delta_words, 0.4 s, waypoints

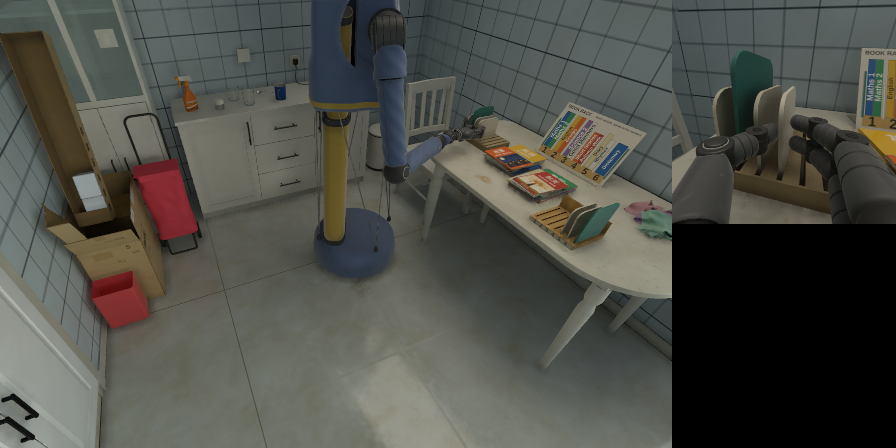R 847 905 1962, 82 7 57, 57 0 -82, 13, tips 0 -18 176, 15 17 178, -15 18 178. Base. Camera 1754, 1 64 77, 100 -1 0

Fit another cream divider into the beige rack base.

R right 0 tipaway 0 close 9t500504500i500495500m500496500 B500500500
